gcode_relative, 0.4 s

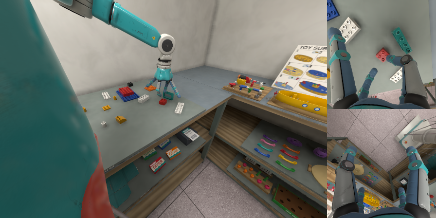R 456 -360 351, 0 0 -100, 1 100 0, 126, tips 0 -73 123, 72 0 123, 0 72 123, -72 0 123. L 443 470 80, -2 7 -100, 92 40 1, 32, tips 0 23 123, 95 0 110, 0 -23 123, -90 0 114. Base. Head 52 34. Camera 131 69 326, 51 65 -57, 78 -62 0

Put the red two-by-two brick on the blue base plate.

T2 G91 G1 X1.4 Y-3.5 Z-0.1 A0.0 B0.0 C0.0 S32.9
T2 M100 (ring) -1.3 0.0 -1.2
